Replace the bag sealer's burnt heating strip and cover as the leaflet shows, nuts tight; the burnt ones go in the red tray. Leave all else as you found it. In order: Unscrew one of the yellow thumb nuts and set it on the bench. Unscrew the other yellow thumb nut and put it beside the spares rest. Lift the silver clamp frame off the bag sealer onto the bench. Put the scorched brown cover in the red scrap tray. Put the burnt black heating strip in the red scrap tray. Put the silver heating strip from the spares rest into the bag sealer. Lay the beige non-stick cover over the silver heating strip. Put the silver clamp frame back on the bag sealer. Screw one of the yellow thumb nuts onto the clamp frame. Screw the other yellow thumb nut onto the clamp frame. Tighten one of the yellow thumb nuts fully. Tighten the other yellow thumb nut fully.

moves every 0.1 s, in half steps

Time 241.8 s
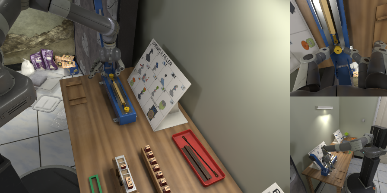C543 R465695508500600500400499493032t500472675i530613667m500527677r470611667e376587492

R500498500t500494501i500506495m500505501r500513491
R500484500t500488500m500512500r500507494
R499466498500498500500i500506496m500512500r500503497
R499444492497496499500t500491500m500509500
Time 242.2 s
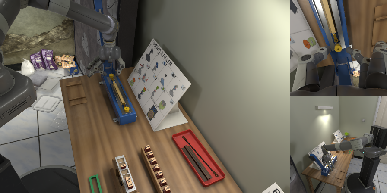C543 R465691508500600500400500493051t500462676i530616665m500537678r470623658e376584491

R501430480493494498500
R503426454482488496500i500507494
R504434428471480491500r500501500
R503446414464476490500e459494493
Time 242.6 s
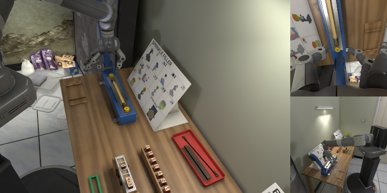C543 R466676498504599488401502483059t500458676i530624658m500540678r470624657e371575489

R503454408462474488500
R503458403459474487500
R503458403460474489500
R503462414464476490500
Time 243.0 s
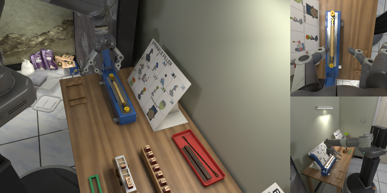C543 R466666477517592464407503463059t500458676i530625657m500540678r470625657e360576487

R503468427469480490500
R504478445476486492500
R502486463483492495500
R501494480490496497500
